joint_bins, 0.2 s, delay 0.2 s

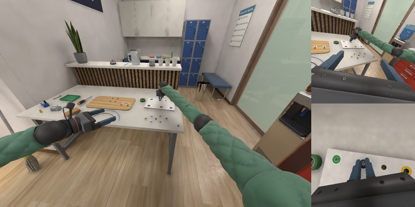R joints 67 11 -47 49 -142 71 19, 1146 -124 844, 49 5 -87, 11 -99 0, 14. L joints 27 79 -33 145 34 -20 -130, 591 216 1063, 69 -70 -16, -70 -71 7, 110. Torso joints 613. Camera 152 -2 1394, 85 -6 -53, -7 -100 0

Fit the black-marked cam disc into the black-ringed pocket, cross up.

127 128 128 128 128 127 128 0 128 128 128 128 128 128 128 255 128
